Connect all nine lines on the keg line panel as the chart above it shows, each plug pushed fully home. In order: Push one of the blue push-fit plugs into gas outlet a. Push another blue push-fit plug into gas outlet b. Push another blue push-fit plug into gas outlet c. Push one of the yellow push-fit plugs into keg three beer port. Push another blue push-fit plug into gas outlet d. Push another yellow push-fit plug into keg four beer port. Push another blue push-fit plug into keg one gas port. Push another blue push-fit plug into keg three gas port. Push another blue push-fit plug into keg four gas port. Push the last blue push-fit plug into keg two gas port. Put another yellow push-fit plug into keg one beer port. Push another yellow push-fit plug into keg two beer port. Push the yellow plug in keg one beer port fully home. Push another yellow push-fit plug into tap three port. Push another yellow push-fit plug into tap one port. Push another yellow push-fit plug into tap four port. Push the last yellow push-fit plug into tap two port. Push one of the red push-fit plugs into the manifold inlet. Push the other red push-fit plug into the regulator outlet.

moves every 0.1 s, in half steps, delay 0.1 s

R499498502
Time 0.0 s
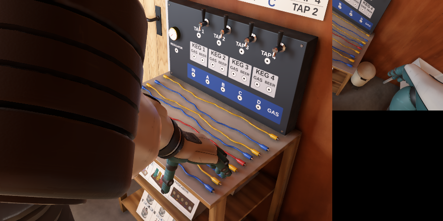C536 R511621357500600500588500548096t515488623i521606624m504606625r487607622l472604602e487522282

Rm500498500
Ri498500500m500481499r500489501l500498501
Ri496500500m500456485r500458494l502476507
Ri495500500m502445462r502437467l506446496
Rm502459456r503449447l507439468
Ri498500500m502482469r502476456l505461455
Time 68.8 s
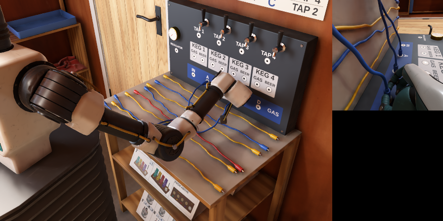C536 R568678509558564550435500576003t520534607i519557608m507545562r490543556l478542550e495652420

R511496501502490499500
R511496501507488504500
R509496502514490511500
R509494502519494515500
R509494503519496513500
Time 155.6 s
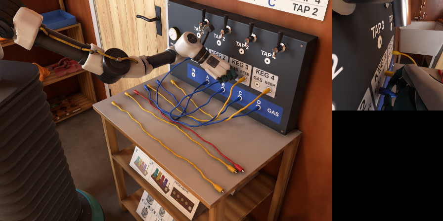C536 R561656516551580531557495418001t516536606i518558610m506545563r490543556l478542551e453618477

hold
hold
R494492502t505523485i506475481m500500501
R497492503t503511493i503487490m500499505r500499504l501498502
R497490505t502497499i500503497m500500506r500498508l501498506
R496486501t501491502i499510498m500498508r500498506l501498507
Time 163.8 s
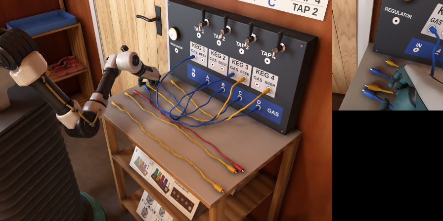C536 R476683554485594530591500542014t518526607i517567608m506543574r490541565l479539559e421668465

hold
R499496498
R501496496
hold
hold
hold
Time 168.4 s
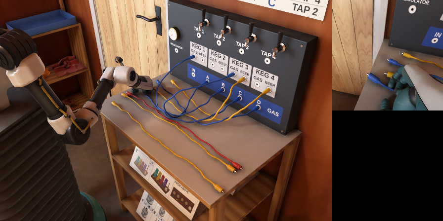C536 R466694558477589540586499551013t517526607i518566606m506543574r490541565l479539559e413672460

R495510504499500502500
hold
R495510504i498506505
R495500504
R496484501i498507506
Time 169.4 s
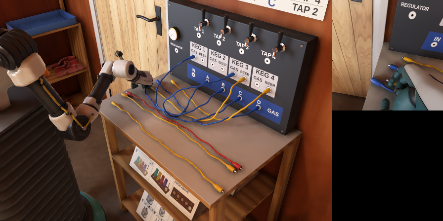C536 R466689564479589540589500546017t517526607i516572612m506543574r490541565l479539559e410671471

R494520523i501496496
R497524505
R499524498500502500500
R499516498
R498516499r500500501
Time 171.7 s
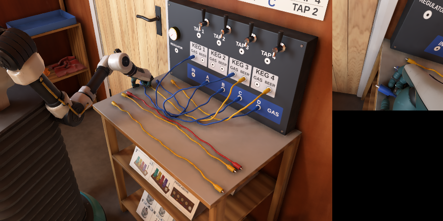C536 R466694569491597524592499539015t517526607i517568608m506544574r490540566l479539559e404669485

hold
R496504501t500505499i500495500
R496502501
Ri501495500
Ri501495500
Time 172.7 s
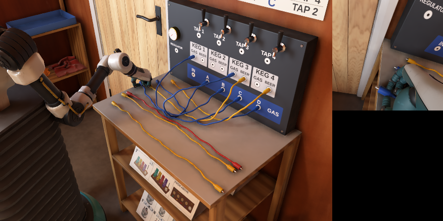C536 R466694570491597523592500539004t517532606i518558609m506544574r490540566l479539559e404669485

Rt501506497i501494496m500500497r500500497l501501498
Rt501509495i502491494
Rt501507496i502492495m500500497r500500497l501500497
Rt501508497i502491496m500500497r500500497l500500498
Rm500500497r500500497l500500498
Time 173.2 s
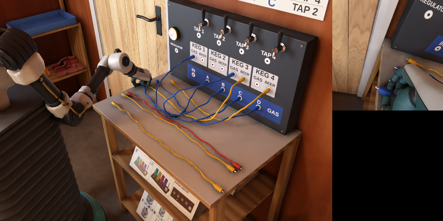C536 R466694570490597523592500539002t518534605i519557607m506544571r490540563l479540557e404669485

Rm500500497r500500497l500500498
Rm500500497r500500497l500501498
hold
Rm500500497r500501498l500501498
hold
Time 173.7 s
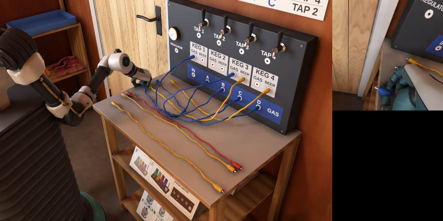C536 R466695570490597523592500539002t518534606i520557608m506544566r490540559l479540554e404669485

Rt501508496m501501497r500501498l500501498
hold
hold
Rr499502499
hold
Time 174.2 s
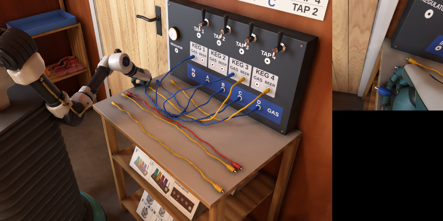C536 R466695570490597523592500539002t518534606i520557608m507545563r490541556l478542551e404669485

R497492497t501511494i501488493
R494476493t502515492i502484490
R489458484
R484446461504502499500t501511495i502488494l500500499
R482450428504506501500t500507497i501492496
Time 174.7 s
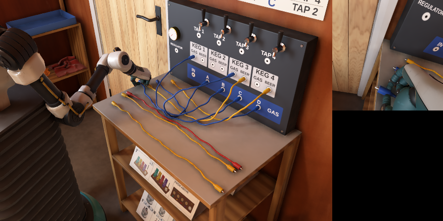C536 R465690568490597524592500539001t518534605i519557608m507545563r490543556l478542551e403670483

R484466392506508500500
R488478370508512500500t501509496i499489494
R495488359510520499500t502511495i502488493
R504488367511530501500t502512494i503486492
R517490388508540500500t502514493i503485491
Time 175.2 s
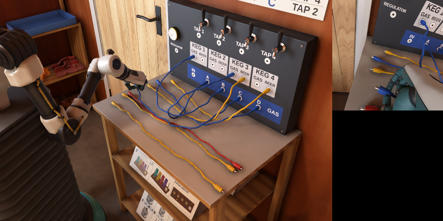C536 R463684543493595530595497530002t517534606i518557608m507545563r490543556l478542551e404674460

R525492415506546500500t503516491i504484489
R530496434506550498500
R533498442506550498500i503484489
R533496444505552496500t502516492
R534496446505550496500t502515492i504484490
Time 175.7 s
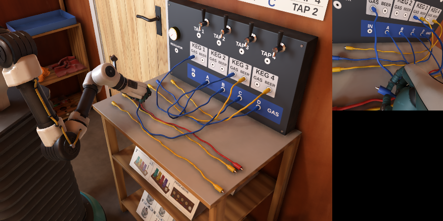C536 R471683521508592537599496488001t518535605i519557608m507545563r490543556l478542551e410670438

R534494446505550496500t501512495i502487493
R538490453505550494500t501512494i502487492
R544476466505550494500t501508496i502490494
R553456488504548493500t501510495i501489493
R563430516505546490500t502510495i500488493
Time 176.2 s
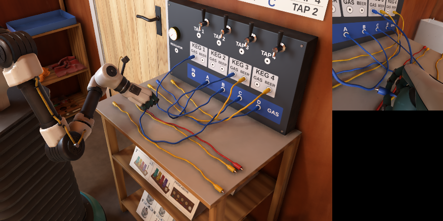C536 R482680509527590534585494448001t517534606i519557608m507545563r490543556l478542551e418668440

R576414536507540488500
R588410536507532488500t502511494i503487492
R601418518505524488500t501509496i502489494
R613434487503516489500t501506497i502491495
R618452460503508489500t501507497
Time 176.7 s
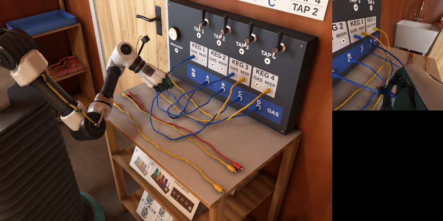C536 R501662515543585529567491426002t517534606i518557608m507545563r490543556l478542551e431664458

R618466441503502491500t501509496i502489494
R618474435504500493500t501511495i502488493
R618478435t502513494i503486492
R618484435501498496500t502514493i503485490
R618490435501498496500t502516492i504483489
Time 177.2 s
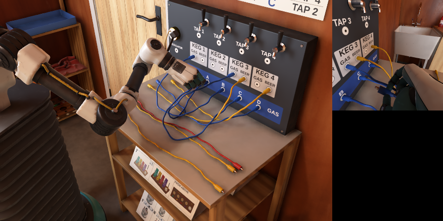C536 R532654502550582529563489423002t517534606i518557608m507545563r490543556l478542551e453643441

R619494437
R618498440
R614502449t502516491
R600510470
R580516497499500498500
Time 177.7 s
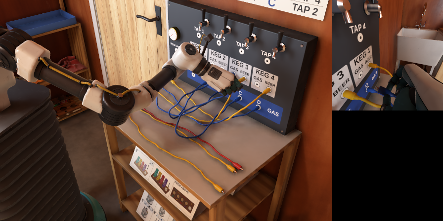C536 R562653488551581530563488424001t517534606i518557608m507545563r490543556l478542551e460631440

R558518518
R537516526
R515510523
hold
Rt502513494i503486491
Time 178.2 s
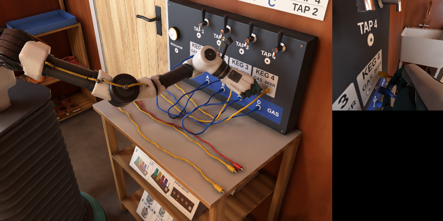C536 R577657490551581530563488423001t517534606i518557608m507545563r490543556l478542551e461633463

Rt501509496i502490494m500500499r500501499
R496496499t501507497i502492495
hold
Ri502491495
R494494500t500507497m499500501
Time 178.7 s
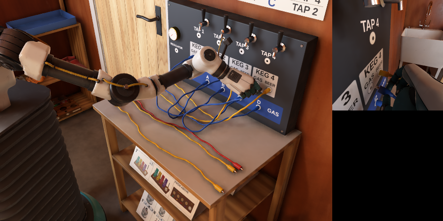C536 R576658490551580530563488424002t518534606i519557608m507545562r490543555l478542550e461633463

hold
hold
hold
hold
hold
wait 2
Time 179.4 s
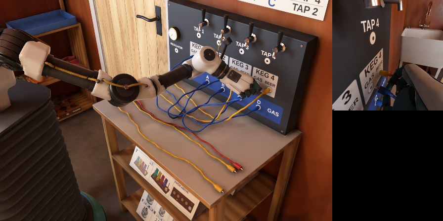C536 R576658490551580530563488424002t518534606i519557608m506545563r490543555l478542550e461633463

hold
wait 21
R498498501495496506500
R499500504491492511500t501511495i502488493r500500501l501500501
Rt501512494i502487492
hold
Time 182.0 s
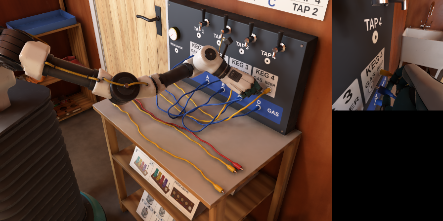C536 R576658491548583529566488425002t518534606i520557608m506545563r490543555l478542550e462632465

R500496500i501487492
R502496501
R504496505
R504494507
R502490506
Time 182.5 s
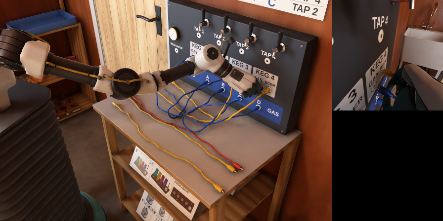C536 R577659492546584528567488426002t518534606i518557608m506545563r490543556l478542551e462630468

R497486505503498497500t501514493i503486491
R495484504506498492500t502516491i504484489
R495482506511498486500t502519489i504481487
R498486507514496483500t503521488i505479485
R500486508517496480500t504523486i506477483
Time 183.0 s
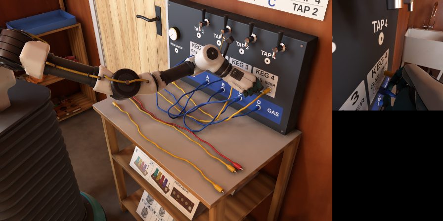C536 R578657492549581531566488426001t517534606i518557608m506545563r490543556l478542551e462631467

R500486508512496486500t505525484i506475480
hold
hold
hold
hold
R497482511500504500500
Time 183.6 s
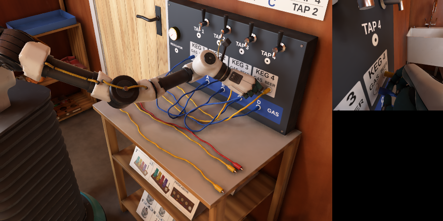C536 R579657493555575537566488426001t516535606i518557609m506545563r490543556l478542551e461634462

R496480516499510502500
R497480518502510508500
R499482517508508512500
R502484514513506515500
R502486514512504513500
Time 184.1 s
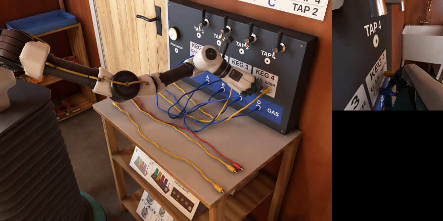C536 R578657493552578534561495421001t515536606i518558609m506545563r490543556l478542551e462629470

R502486514503502503500
R502486514492502494500
R505486515486504488500
R505488517486504488500
R506488519489504491500
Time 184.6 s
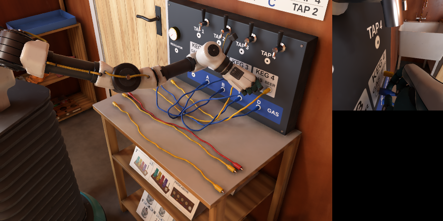C536 R579656494552580531558494419001t514536606i518557609m506545563r490543556l478542551e462627474

R508488520
Rt507525483
R502490514
hold
hold
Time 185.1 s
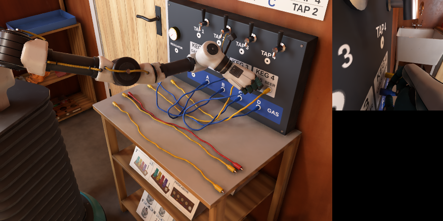C536 R580656494555580525555488418000t513536606i518558609m506545563r490543556l478542551e462625479

hold
hold
R497492505503490495500
R492494500506484492500
R489494499504484493500
R487492500
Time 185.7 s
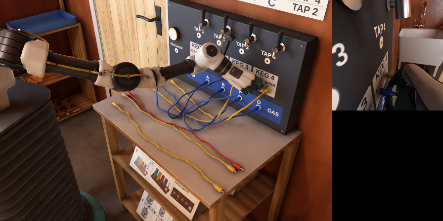C536 R580656494556577530560488421001t514536606i518558609m506545563r490543556l478542551e461631470

hold
R490490503502498499500
R490490503
hold
hold
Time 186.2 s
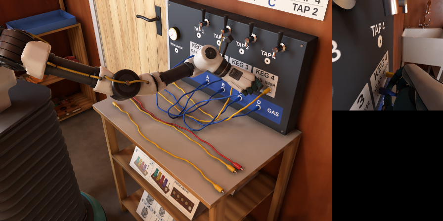C536 R579656494555577532561488422000t516536606i518558609m506545563r490543556l478542551e461632469

hold
hold
R494490502t503515491i504483490
R497490503t500501499i500498499
R497488505t500498500i500502500
R497486503499500498500t500496500i500504500
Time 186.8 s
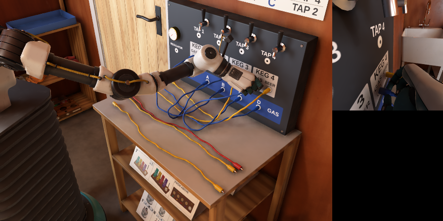C536 R579656495555577532561488422003t515534607i518559610m506545563r490543556l478542551e461631469

R486476494492500494500t500492500i499509499m500499502r500499502l500499501
R473460487486500488500t501490501i499510498m500499506r500498503
R453448491481496485500t501495500i499506498r500497504l500498505
R435446505481494487500i500501499m500500506r500499505l500499504
R415464536488488495500m500500506
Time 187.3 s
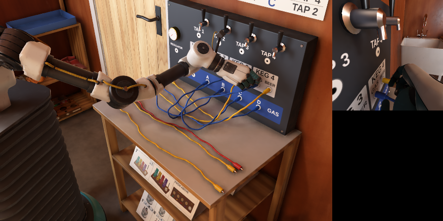C536 R574648494561575525561476425016t516525607i517569608m506544568r490541560l478540554e460635462

R403482565497482503500t501501500i500498500r500500504l501500502
R400494582501478510500i500499500r500500502
R399498587502478512500m500500501r500500502l501500502
R397498587502478512500r500500502l500500502
R397500587502476512500
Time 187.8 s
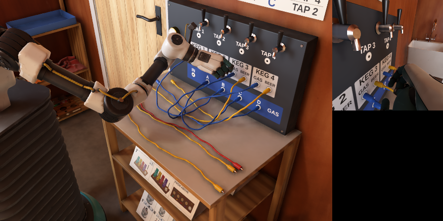C536 R548645512553578533574477437014t517526607i517568608m506544574r490541565l479540558e455643455

R397498587502476512500
R395498588502476512500l500500501
R397498587502478512500
R399498587499478511500
R399498587499476511500
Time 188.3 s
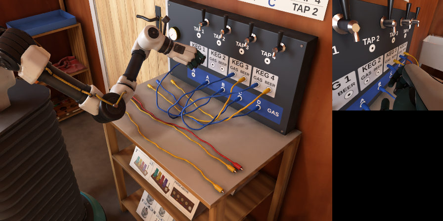C536 R522646534538583542586485452014t517527607i517568608m506544574r490541566l478540560e444653469

R399498587499476511500
R400504584497474511500
R403514586495472512500
R412534581493464512500
R426556574491460513500
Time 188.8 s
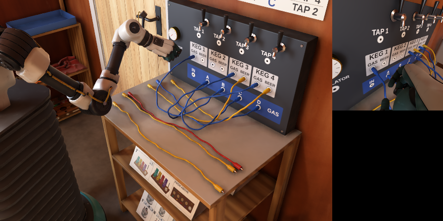C536 R500649553522586546595492471014t517527607i517568608m506544574r490541566l478540560e431659485

R447574560486456510500
R463584549486454508500
R475590541485454507500
R483590532485454505500
R494580516489456503500
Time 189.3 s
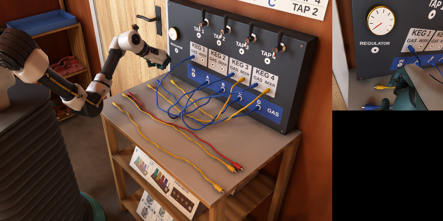C536 R488671567497593537599499513014t517527607i517568608m506544574r490541566l478540560e421662488

R504568499492458502500
R514548485496464501500
R515528481499472498500
R510512484
hold
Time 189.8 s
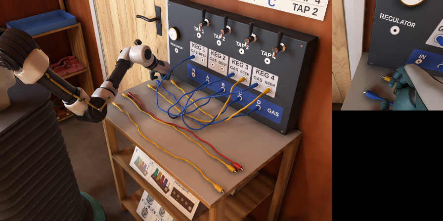C536 R490683565487594531592500539014t517527607i517568608m506544574r490541566l478540560e427663479

hold
R498496499500500500500
R498496499
hold
hold
